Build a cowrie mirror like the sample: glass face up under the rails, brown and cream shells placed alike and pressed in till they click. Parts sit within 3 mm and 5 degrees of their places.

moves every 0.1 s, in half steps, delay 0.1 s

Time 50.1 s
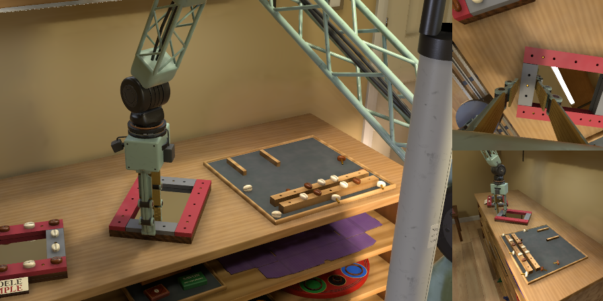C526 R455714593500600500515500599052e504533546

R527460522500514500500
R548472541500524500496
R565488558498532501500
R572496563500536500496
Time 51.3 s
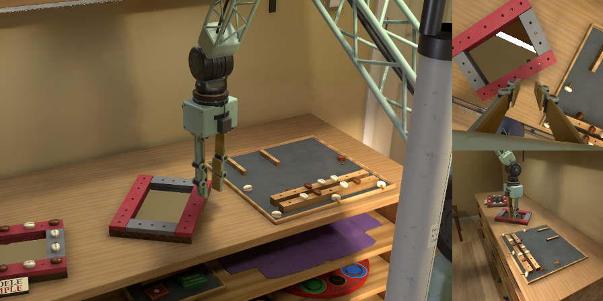C526 R494708628499600499576501565041e532530566

R576500564503538497500
R573500564502536499500
R572500563502536499500
R565502555500532497500
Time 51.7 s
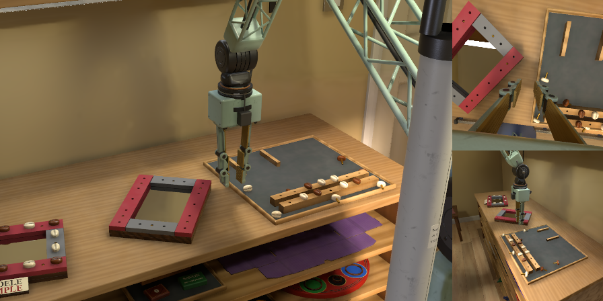C526 R510708642499600499591501542037e543533574

R548506541502524499500
R529512525503514497500
R512514511503506497500
R501510504
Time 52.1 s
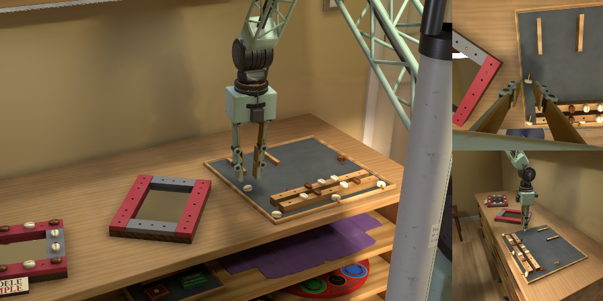C526 R517710648499600499595501530037e547536578

R500506500
R499504498
hold
hold
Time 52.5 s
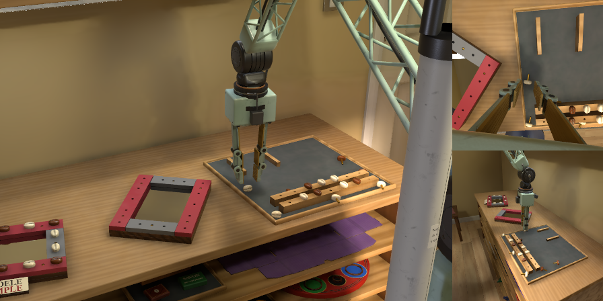C526 R517711648500600500595500530037e547536578

hold
R500512500
R500524500
R500528500
R500522500
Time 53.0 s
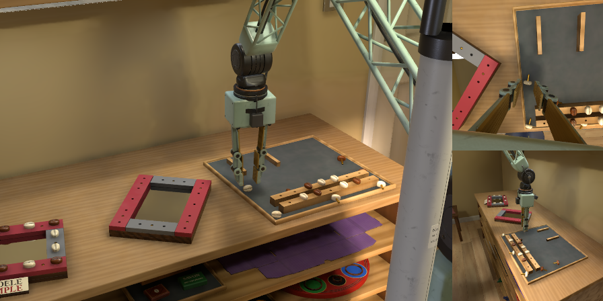C526 R517714648500600500595500530037e546539580

R500518500
R500518500
hold
hold
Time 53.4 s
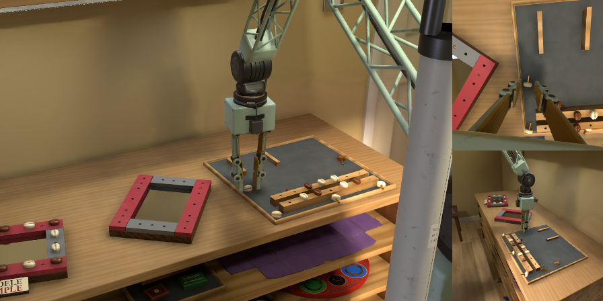C526 R517718648500600500595500530037e545541581

R500500500
R500500500500500500485
hold
hold
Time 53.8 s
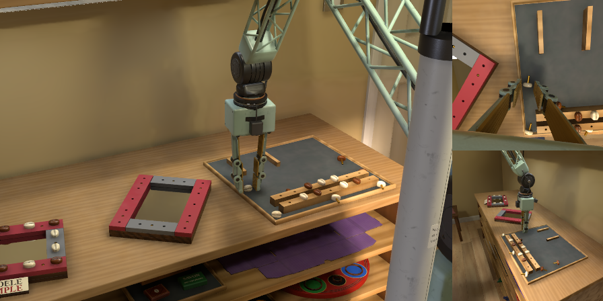C526 R517718648500600500595500530036e545541581

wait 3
R500502500500500500496
hold
hold
R500480500
R499460498500498500500
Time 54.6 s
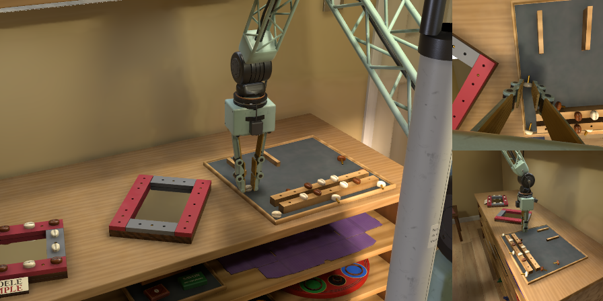C526 R517718648500600500595500530025e546540580

R492444488500492500500
R484448475500482500500
R476466460499472498500
R473482450499466498500
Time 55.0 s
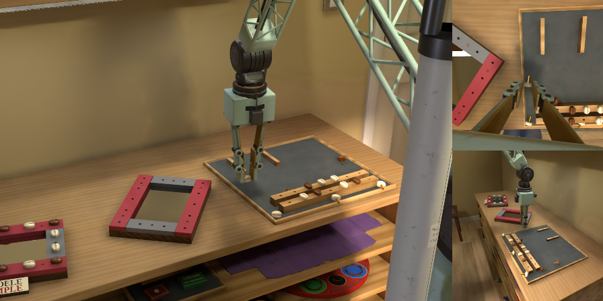C526 R515707645499600501592500539025e545531574

R469498445497462500500
R469498445497462500500
R469500445497462500500
R469502445497460500500
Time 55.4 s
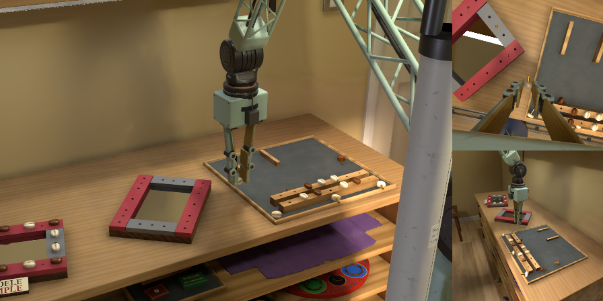C526 R509706633500600501578499562025e540527568

R468500446498460501500
R469500445497462500500
R469500445497462500500
R469500445497462500500
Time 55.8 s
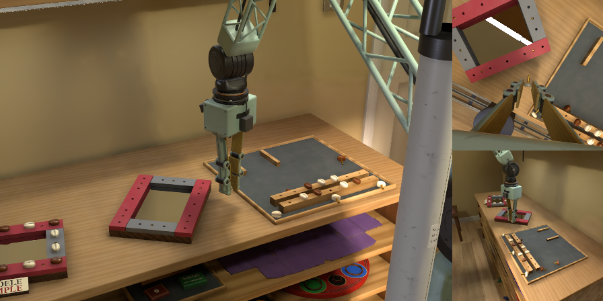C526 R502706621500600501557499582025e535524562

R469500445498462501500
R469500445498462501500
R469502448498462501500
R471506451497466500500
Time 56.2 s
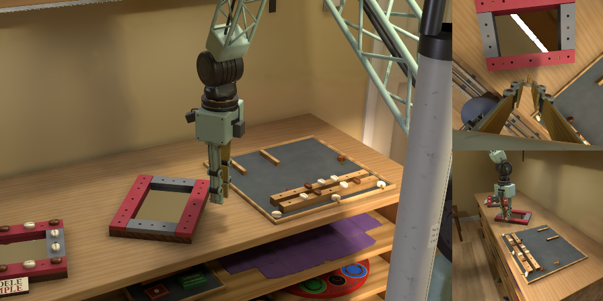C526 R496706610500600501532499595025e529521556

R479514463497476500500
R489520478498486501500
R495518491498492501500
R497512497
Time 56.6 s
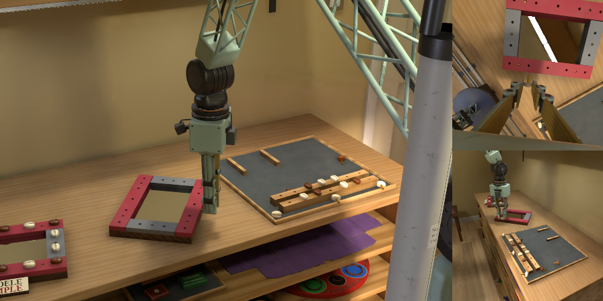C526 R492709603500600500516500599025e526523555

R498506501
R501504502
R500502500
hold
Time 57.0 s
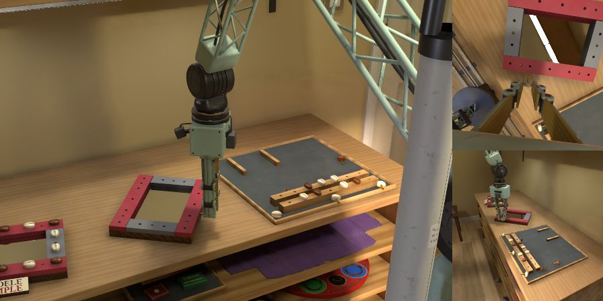C526 R492711603500600500515500599025e526523556

hold
hold
R497520500
R497540500500502497500
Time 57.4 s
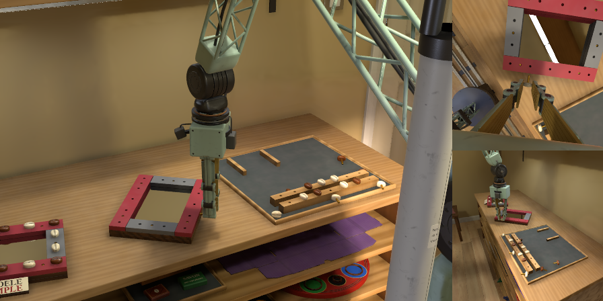C526 R492711603500600500515500599025e525524556

R496544501
R497526500
R494498500
R490480501
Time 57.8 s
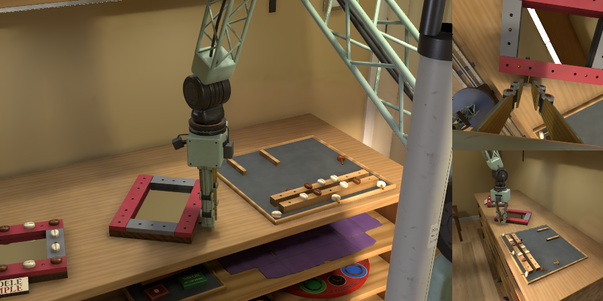C526 R491718603501600500516500599025e522529558

R487470500500500503500
R486474502
R484480503
R483484504
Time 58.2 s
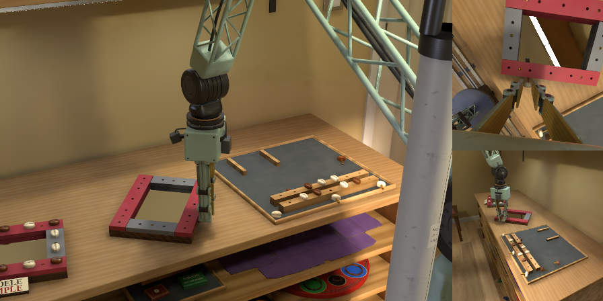C526 R488713603500600500516500599025e523525556

R483490504
R481494503
R484494503
R490490501
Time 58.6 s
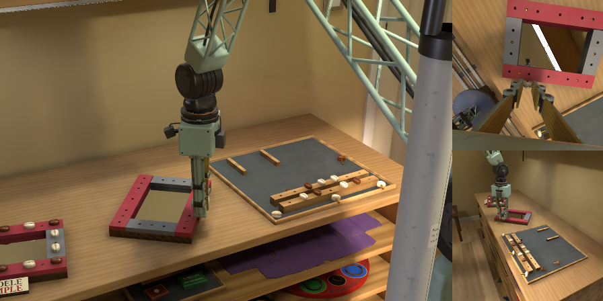C526 R485711604500600500516500599025e521525555

R500480500
R507472499
R493470501
R473472505
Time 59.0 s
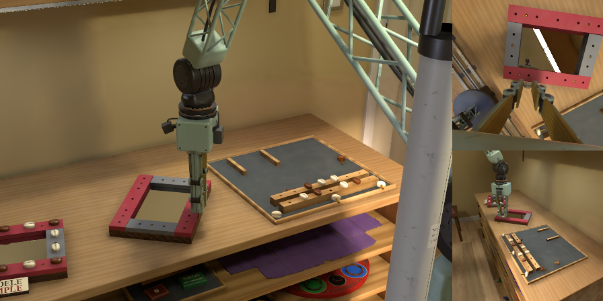C526 R485706604500600500516500599024e523522553

R458484507
R458496507
R473506505
R491508502
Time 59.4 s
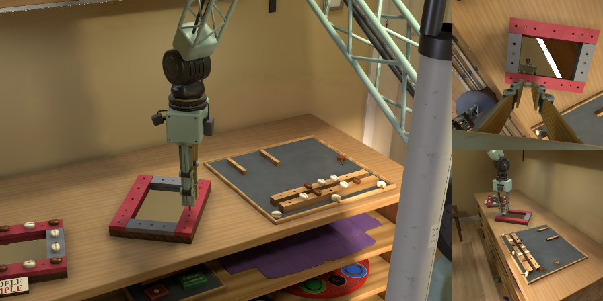C526 R477703605501600500516500599024e519524551

R501506502
R501504502
R500502500
hold
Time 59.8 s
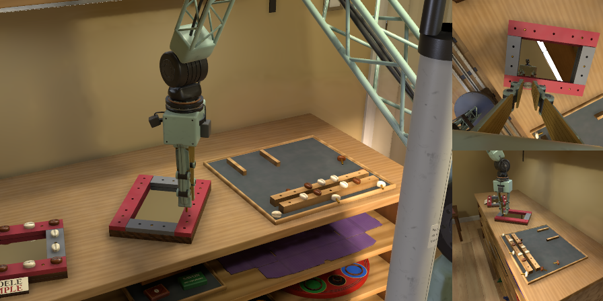C526 R476705605500600500516500599024e519524552

hold
hold
R504502499500494500500
R509506498500492500500
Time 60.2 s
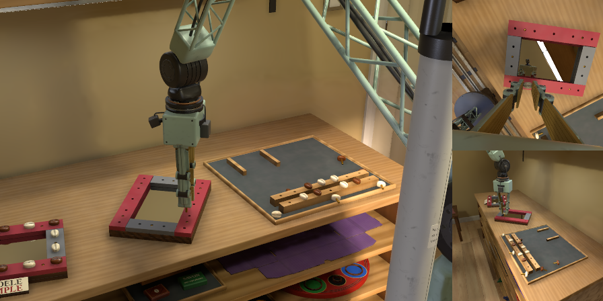C526 R477705605500600500515500599024e519524552

R506510498500494500500
R503514500
R500516500
R500516500
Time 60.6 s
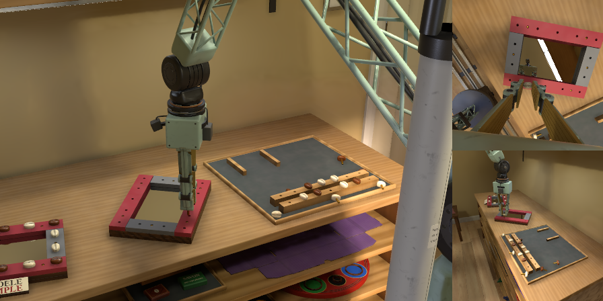C526 R477708605500600500512500599025e519526553

R502514499
R504520499
R506526498
R503530497
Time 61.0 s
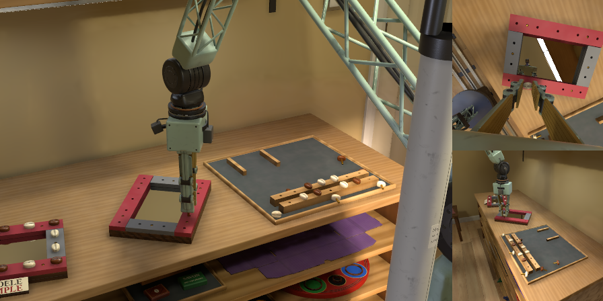C526 R478709605500600501512499599025e519526554

R502526496
R500518497
hold
hold
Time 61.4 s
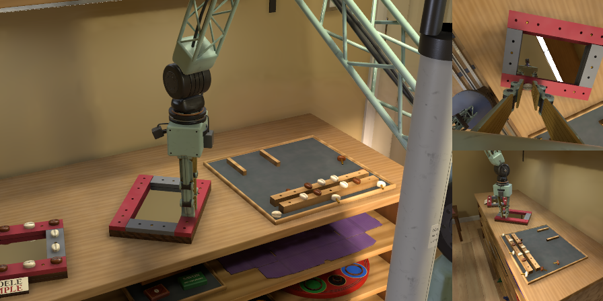C526 R478712605500600501512499599024e518528555

hold
R502502499
R500494500
R500494503
R501496504
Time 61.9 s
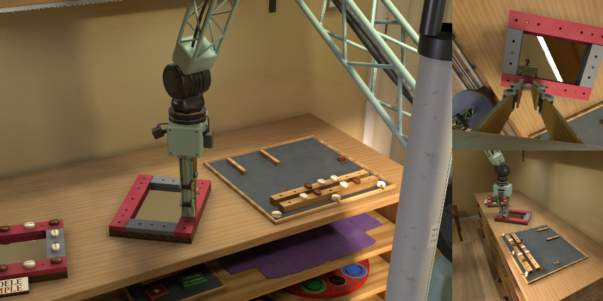C526 R478711605500600500512500599024e518528554

hold
hold
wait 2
R500504500
R500508503
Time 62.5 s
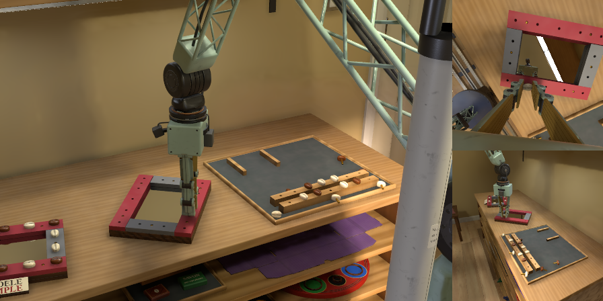C526 R478711605500600500512500599024e518528555

R500512503
R500514500
hold
hold
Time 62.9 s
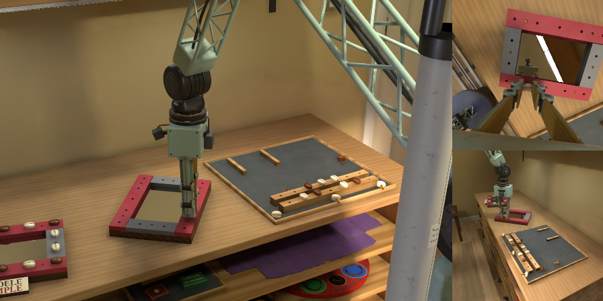C526 R478714606500600500512500599024e518530556

hold
hold
R500502500500500500512
hold
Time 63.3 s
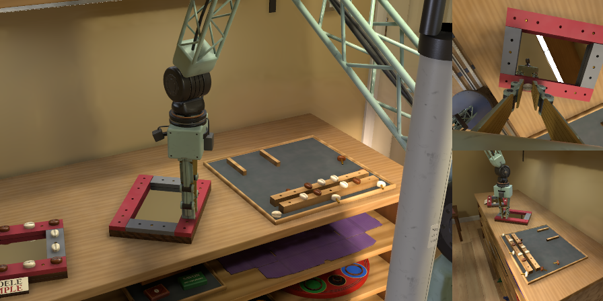C526 R478714606500600500512500599024e518530556

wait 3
R500500500
hold
hold
R500498497500496500497
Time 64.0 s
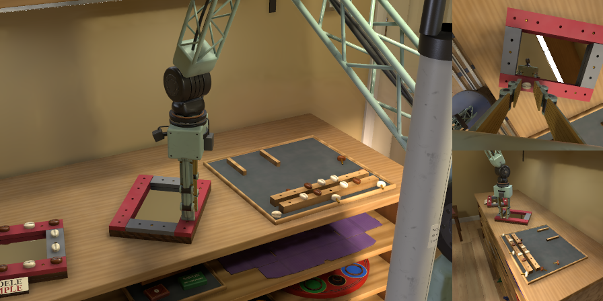C526 R478714606500600500512500599036e518530556

R498494494500492500500
R499494496500492500500
R499498498500496500487
hold
